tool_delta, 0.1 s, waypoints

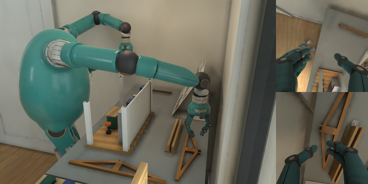R 249 523 884, 1 100 0, -100 1 3, 23, tips 0 -21 146, 12 20 147, -12 20 147. L -80 376 1516, 0 100 0, 99 0 -10, 65, tips 0 42 146, 12 -41 146, -12 -41 147. Base. Camera 584, 0 35 94, 100 1 0

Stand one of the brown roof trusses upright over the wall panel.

R500500530500500500499t500500500i500500500m500501500 L499500500500501500501t500501500i500500500m500500500 B500500500
